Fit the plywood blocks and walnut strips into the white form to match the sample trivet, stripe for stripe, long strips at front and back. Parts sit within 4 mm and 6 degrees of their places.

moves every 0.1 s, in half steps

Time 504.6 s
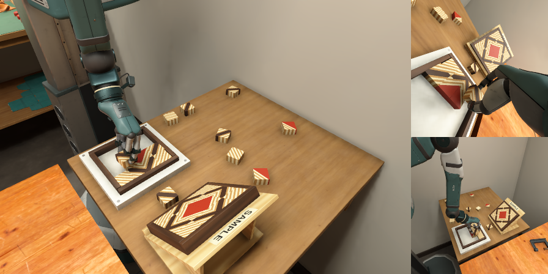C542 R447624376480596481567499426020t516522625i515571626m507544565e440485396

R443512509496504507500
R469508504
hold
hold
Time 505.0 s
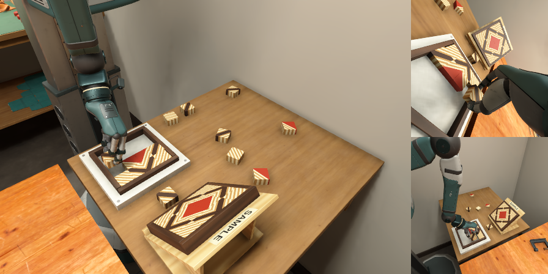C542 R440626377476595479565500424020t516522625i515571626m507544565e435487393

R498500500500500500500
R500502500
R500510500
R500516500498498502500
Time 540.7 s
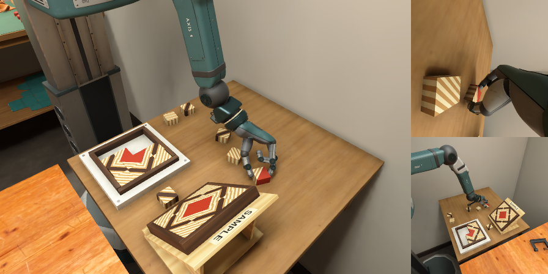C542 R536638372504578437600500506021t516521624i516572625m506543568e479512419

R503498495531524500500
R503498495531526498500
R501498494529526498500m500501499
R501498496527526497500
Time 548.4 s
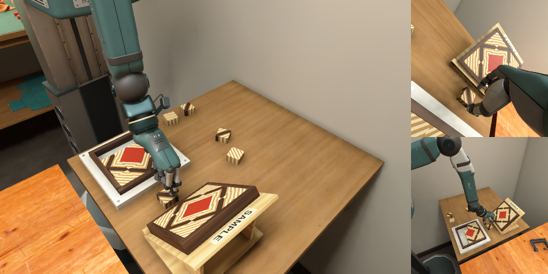C542 R475629356489599492563501423027t515517624i515576625m506544574e450490398

R502532500
R502536500
R500530502
R498520502
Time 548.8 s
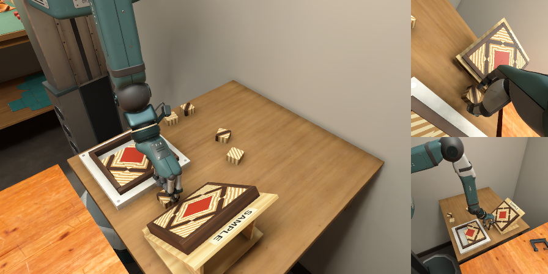C542 R475635356489599492563500423027t515517624i515576625m506544574e451496397

R500510500
R500506502
R497508504
hold
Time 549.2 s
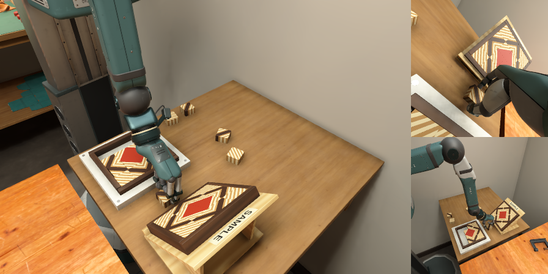C542 R475637356489599492563500423027t515517624i515576625m506544574e451498396

hold
hold
Rt500505500i500496500
hold
Ri500496500
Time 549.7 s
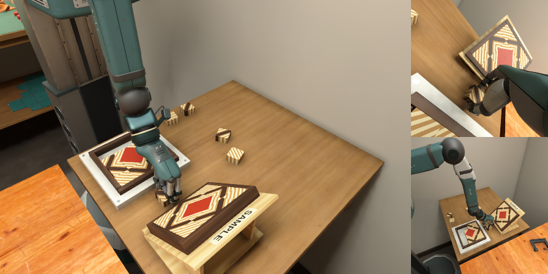C542 R475637356489599492563500423023t515520624i516573625m506544574e451498396

Rt500504500i500496500
Rt500501500i500499500
Rt500504499i500496499m500500499
Rt500506499i500494499m500500497
Rt500507499i500493499
Rm500500497
Ri501494499m500500497
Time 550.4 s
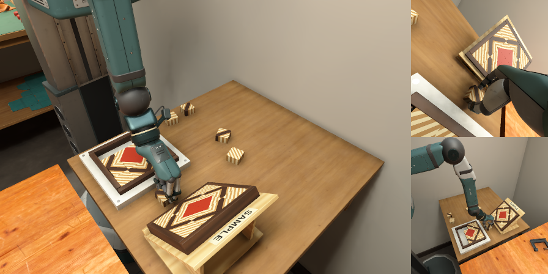C542 R475637356489599492563500423020t515522624i515571625m506544571e451498396

Rm500500497
Rm500500497
hold
R500488502m500500497
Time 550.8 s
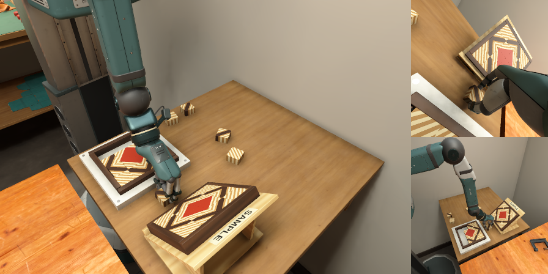C542 R475637356489599492563500423020t515522624i515571625m506544568e451498396

R497468504
R491452523
R478448555
R466456583500500498500
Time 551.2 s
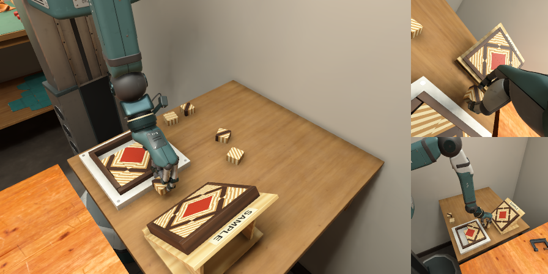C542 R473629362490599492563500423020t515522624i515571625m507544565e450489399

R459468600502500498500
R455480609504500499500
R455488611
R456496605502500498500
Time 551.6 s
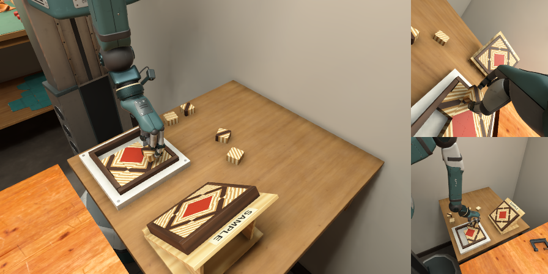C542 R464624384491599493563500423020t515522624i515571625m507544565e450483402

R462502596502500498500
R469508579502500498500
R475512560
R484510538502500500500
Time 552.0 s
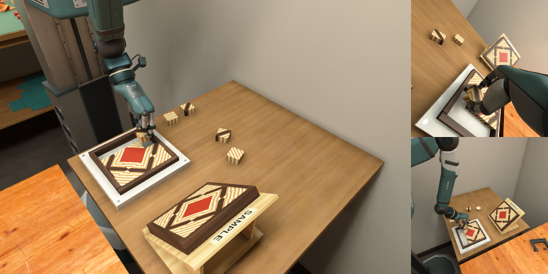C542 R457625400493600494564500423020t515522624i515571625m507544565e453488402

hold
hold
hold
R502508500502500500500
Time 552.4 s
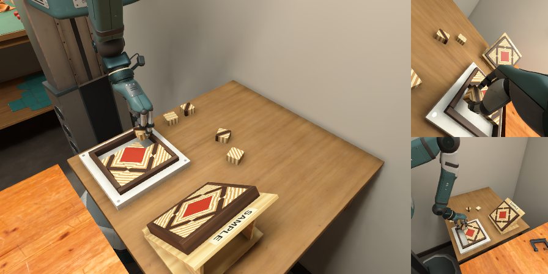C542 R456626403492600495564501423020t515522624i515571625m507544565e454489402

R502516502
R500518502
R500516500
R496510497
